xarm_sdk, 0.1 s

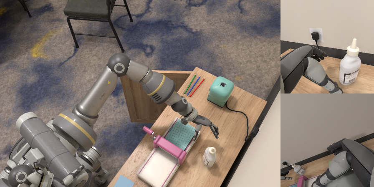R 510 42 1195, 30 82 -48, 90 -41 -15, 81, tips 13 -10 103, 18 89 104, 3 90 105, -11 90 102, -24 88 86. L 721 501 915, 43 -41 -81, -76 -65 -7, 81, tips 13 10 103, 18 -88 105, 3 -89 105, -10 -89 102, -23 -87 86. Camera 831 8 2086, -36 38 -85, 81 58 -8
right.set_servo_cartesian([510.3, 41.7, 1194.7, -163.0, -59.7, 50.7])
right.set_gripper_position(850)
right.move_thumb(12.5, -10.3, 103.3)
right.move_index(17.8, 89.0, 104.3)
right.move_middle(3.3, 89.6, 105.3)
right.move_ring(-10.6, 89.9, 102.2)
right.move_little(-23.6, 87.9, 85.7)
left.set_servo_cartesian([721.5, 501.4, 915.5, -174.9, -36.0, -52.6])
left.set_gripper_position(850)
left.move_thumb(12.7, 10.1, 103.4)
left.move_index(17.7, -88.1, 104.6)
left.move_middle(3.3, -88.6, 105.2)
left.move_ring(-10.4, -89.0, 102.1)
left.move_little(-23.3, -87.1, 86.2)

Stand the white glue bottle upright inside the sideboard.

right.set_servo_cartesian([510.4, 41.8, 1194.5, -163.0, -59.7, 50.7])
left.set_servo_cartesian([739.0, 486.6, 905.5, -174.5, -36.3, -53.4])
left.set_gripper_position(745)
left.move_thumb(12.7, 0.4, 104.4)
left.move_index(17.7, -80.8, 105.3)
left.move_middle(3.3, -79.4, 105.2)
left.move_ring(-10.4, -79.8, 102.1)
left.move_little(-23.4, -80.4, 89.8)
